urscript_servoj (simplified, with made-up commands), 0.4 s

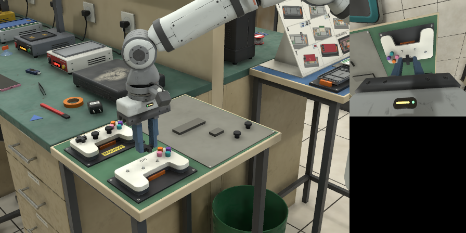R joints -61 51 66 0 64 54, 391 594 73, 0 -1 -100, -12 99 -1, 27. Torso joints 499. Camera -395 972 569, 78 -45 -44, -51 -86 -3
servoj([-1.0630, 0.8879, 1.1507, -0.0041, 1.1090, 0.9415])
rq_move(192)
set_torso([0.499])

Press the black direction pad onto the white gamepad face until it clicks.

servoj([-1.1136, 1.0390, 0.8917, 0.0003, 1.2087, 0.9185])
rq_move(214)
